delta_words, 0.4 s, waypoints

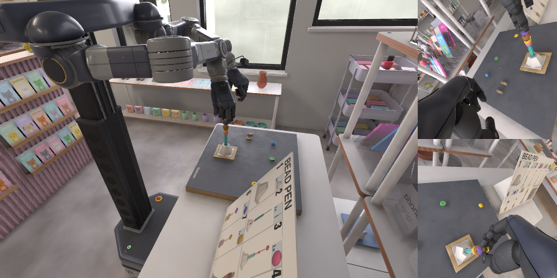R 48 388 679, -5 99 16, 26 17 -95, 6, tips 11 37 124, 24 57 125, 7 59 124, -10 41 57, -22 41 51. L 106 411 884, 0 100 0, -62 0 79, 18, tips 17 -24 106, 17 -70 108, 6 -43 74, -10 -40 66, -22 -39 60. Base. Camera 577, -2 58 82, 100 4 0

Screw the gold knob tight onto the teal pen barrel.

R left 1 cw 11 close 6t509516495i498493497m498492497r500502499l500501499 L right 0 open 1t500500500i500500500m500500499r500500499l500500500 B500500500
